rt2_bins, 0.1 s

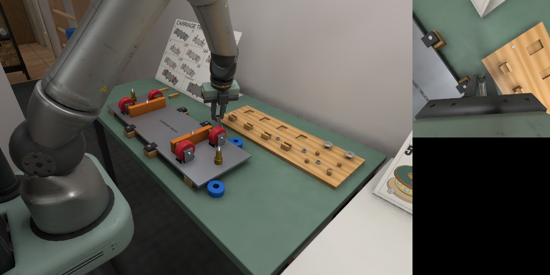R 531 99 19, 9 19 -98, 90 -44 0, 18. Base. Camera 27 -465 423, 53 65 -55, 78 -62 1

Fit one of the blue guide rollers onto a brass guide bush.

0 129 127 133 136 124 130 231 128 128 128
